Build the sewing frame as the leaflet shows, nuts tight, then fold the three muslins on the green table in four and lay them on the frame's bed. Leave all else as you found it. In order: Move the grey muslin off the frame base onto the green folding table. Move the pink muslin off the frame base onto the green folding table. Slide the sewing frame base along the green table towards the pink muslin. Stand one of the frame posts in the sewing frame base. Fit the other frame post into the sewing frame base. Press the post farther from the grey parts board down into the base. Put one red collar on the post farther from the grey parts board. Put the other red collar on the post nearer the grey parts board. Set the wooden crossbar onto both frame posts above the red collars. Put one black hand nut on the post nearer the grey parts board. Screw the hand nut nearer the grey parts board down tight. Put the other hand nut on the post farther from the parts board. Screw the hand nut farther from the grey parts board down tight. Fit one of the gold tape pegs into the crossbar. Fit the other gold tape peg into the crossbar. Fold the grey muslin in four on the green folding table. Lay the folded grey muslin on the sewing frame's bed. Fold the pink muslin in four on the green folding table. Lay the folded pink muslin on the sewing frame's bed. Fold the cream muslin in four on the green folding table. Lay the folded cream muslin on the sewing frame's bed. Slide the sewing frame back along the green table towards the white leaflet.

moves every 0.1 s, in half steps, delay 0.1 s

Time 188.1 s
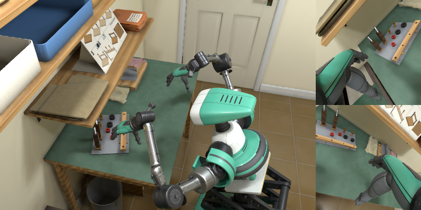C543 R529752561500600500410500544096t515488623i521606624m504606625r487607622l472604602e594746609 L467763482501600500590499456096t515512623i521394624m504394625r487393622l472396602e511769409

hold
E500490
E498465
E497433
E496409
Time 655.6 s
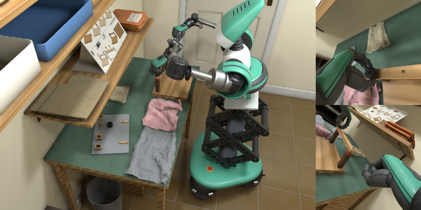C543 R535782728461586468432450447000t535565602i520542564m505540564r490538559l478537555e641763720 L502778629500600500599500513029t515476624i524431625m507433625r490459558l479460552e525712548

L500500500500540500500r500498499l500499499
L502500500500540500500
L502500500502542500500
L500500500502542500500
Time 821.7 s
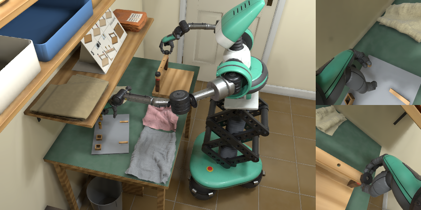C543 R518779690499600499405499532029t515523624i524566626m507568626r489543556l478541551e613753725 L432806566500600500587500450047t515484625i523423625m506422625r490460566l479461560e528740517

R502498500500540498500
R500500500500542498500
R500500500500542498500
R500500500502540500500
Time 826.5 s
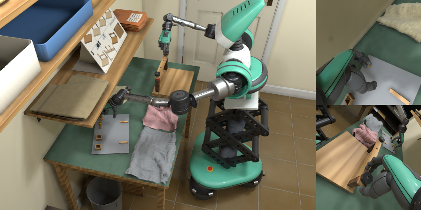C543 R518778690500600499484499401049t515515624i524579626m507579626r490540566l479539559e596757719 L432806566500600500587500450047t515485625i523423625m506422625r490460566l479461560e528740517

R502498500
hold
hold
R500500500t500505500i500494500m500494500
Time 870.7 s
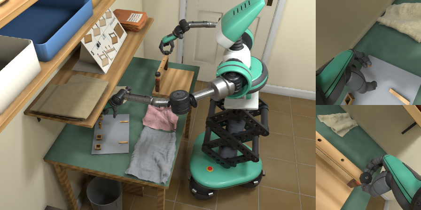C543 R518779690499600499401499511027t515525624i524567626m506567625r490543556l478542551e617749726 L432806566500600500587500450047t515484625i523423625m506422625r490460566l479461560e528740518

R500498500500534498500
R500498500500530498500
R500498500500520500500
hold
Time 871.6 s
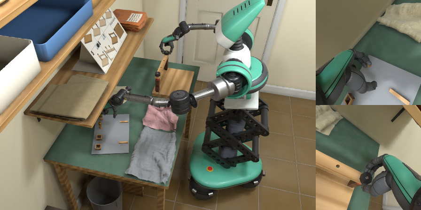C543 R518779690499600500406499535027t514525624i524567626m506567625r490543556l478542551e612752725 L432806566500600500587500450047t515484625i523423625m506422625r490460566l479461560e528740518

R500498500500536500500
R502498500500534498500
R502498500500524498500
hold
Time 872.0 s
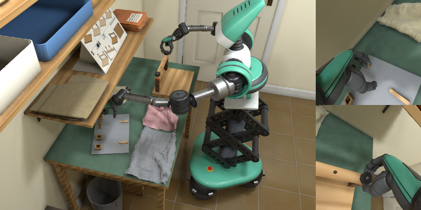C543 R518779690499600500416499554027t513525624i524566626m506567625r490543556l478542551e607755723 L432806566500600500587500450047t515484625i523423625m506422625r490460566l479461560e528740518

hold
Rt510523493m500491497
hold
R500498500500508500500
R500498500500522500500
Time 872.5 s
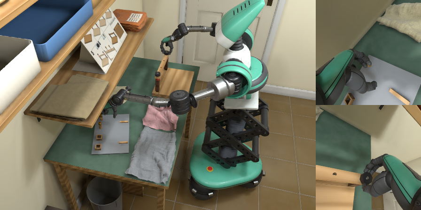C543 R518779690499600500418500557027t512525624i525566626m506567625r490543556l478542551e606755723 L432806566500600500587500450047t515484625i523423625m506422625r490460566l479461560e528740518

R500498500500534500500e468506489
R500498500500538500500
R502498500500532500500
Rt511523493
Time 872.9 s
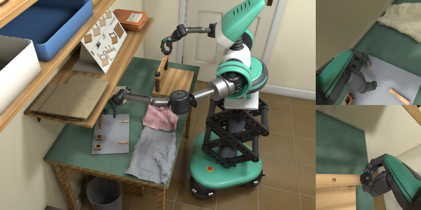C543 R518779690499600500430499572027t512525624i525566625m506568625r490543556l478542551e601756721 L432806565500600500587500450047t515484625i523423625m506422625r490460566l479461560e528740518

R502498502
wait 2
Rt507512497i498493498m500495498
Rt499500500i500499500m500499500
Rt500499500i500501500m500501500
Rt500499500i500502500m500502500
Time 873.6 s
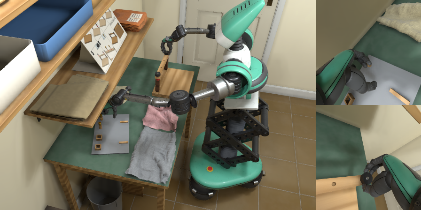C543 R518779690499600500435499576028t512524624i525566626m506568625r490543556l478542551e599757720 L432806565500600500587500450047t515484625i523423625m506422625r490460566l479461560e528740518

Rt501499500i500503500m500503500
Rt501498500i500503500m500503500
Rt502492500i499511500m500508500r500499502l500499503
Rt502492500i499511499m500508500r500498506
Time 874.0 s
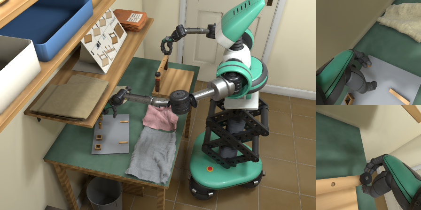C543 R518779690499600500436499577035t512521624i525570626m506572625r490543556l478542551e599757720 L432806566500600500587500450047t515484625i523423625m506422625r490460566l479461560e528740518

Rt502494500i499508499r500499505l501498506
Ri499502500r500499503l501499503
Rt501500500r500500502l500500502
Rr500500502l500500502
Rr500500502
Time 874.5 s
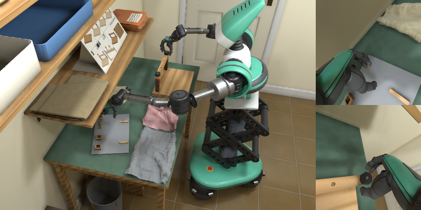C543 R518779690499600500436499577050t514514624i524579626m506579625r490541562l478540556e599757720 L432806566500600500587500450047t515484625i523423625m506422625r490460566l479461560e528740518

Rr500500502
Rr500500502l500500502
hold
Rr500499501
R500500500500492500500r500499501
R500500500500476500500
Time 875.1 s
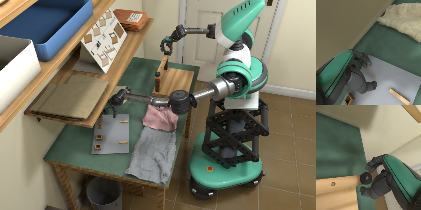C543 R518779690499600500435499576049t514514624i524579626m506579625r490541565l478540559e599757720 L432806566500600500587500450047t515484625i523423625m506422625r490460566l479461560e528740518

R502500500500460500500
R502498500500450500500
R502498502500442500500
R500498502500436502500
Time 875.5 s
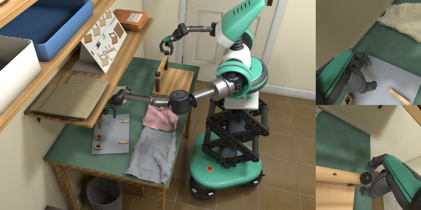C543 R518779690500600500416500554049t514514624i524579626m506579625r490540566l478540559e606755723 L432806566500600500587500450047t515484625i523423625m506422625r490460566l479461560e528740518

R500500500500434502500l501499500
R502500500500434502500
R502498500500436500500
R500498502500438500500
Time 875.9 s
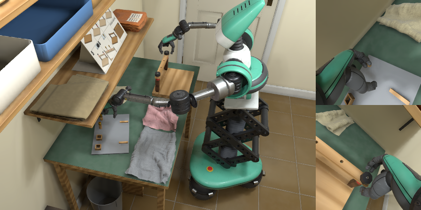C543 R518779690500600500401499510049t514514624i524579626m506579625r490540566l479539559e616750726 L432806566500600500587500450047t515484625i523423625m506422625r490460566l479461560e528740518

R500498502498444500500
R500500502498452502500
R500498500500466502500
hold
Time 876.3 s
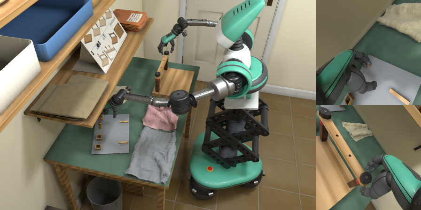C543 R518779690499600499404499473049t514514624i524579626m506579625r490540566l479539559e619748726 L432806566500600500587500450047t515485625i523423625m506422625r490460566l479461560e528740518

hold
hold
Rt501505500i500495500m500495500
hold
Rt500505500i500495500m500495500
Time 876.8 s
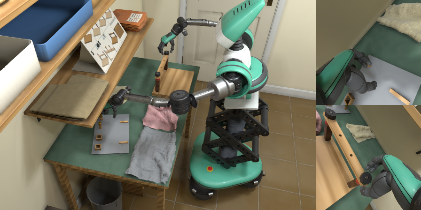C543 R518779690499600500405499469045t515517624i524577626m506577625r490540566l479539559e618748726 L432806566500600500587500450047t515485625i523423625m506422625r490460566l479461560e528740518

Rt500504500i500494500m500495500
Rt500503500i500494500m500495500
Rt500503500i500494500m500495500
Rt500503500i500494500m500495500
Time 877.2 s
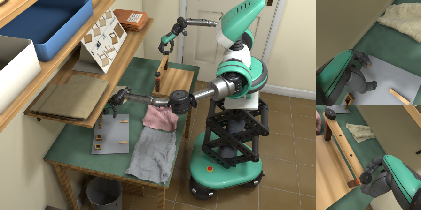C543 R518779690499600500405499469034t515521624i524570626m506570625r490540566l479539559e618748726 L432806566500600500587500450047t515484625i523423625m506422625r490460566l479461560e528740518

Rt500504500i500499499m500495500
Rt500499500m500495500
Rt500508499i499494499m500497499
Rt502522494i498486497m500491496r500500498l500501498
Rt503530490i498483495m500488494r500500497l501500497
Rt503528491i498484495
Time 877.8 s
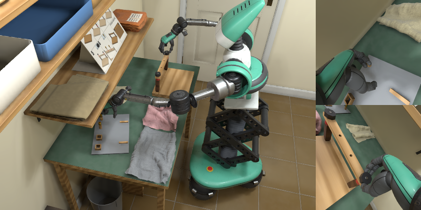C543 R518779690499600500405499469028t515524624i524567626m506567625r490540565l479539558e618748726 L432806566500600500587500450047t515484625i523423625m506422625r490460566l479461560e528740518

Rt503528491i498483495m499487495r500500497l501500497
Rr500500497
Rl500500498
Rm500487495r500500497l500500498
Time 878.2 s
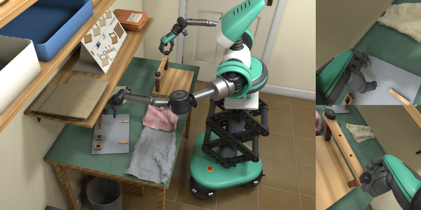C543 R518779690499600500405499469027t515524624i524567626m505566625r490540561l479539555e618748726 L432806566500600500587500450047t515484625i523423625m506422625r490460566l479461560e528740518

hold
Rr500501497l500501498
R502500502500508500500
R500500500500520500500
R500500500500532500500r499501499l500501499e502492502
